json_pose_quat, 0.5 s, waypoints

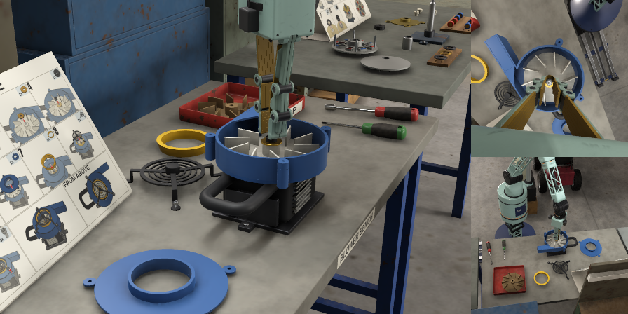R 720 -41 166, 0 0 -100, -44 90 0, 20. Base. Camera 817 1106 603, -3 -92 -40, -100 3 0
{"arm": {"position": [0.720, -0.041, 0.166], "rotation": [0.001, 0.228, -0.974, 0.001], "gripper": 0.020}, "base": [0.000, 0.000, 0.000]}

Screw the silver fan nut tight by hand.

{"arm": {"position": [0.721, -0.041, 0.165], "rotation": [-0.001, 0.595, -0.804, -0.002]}}
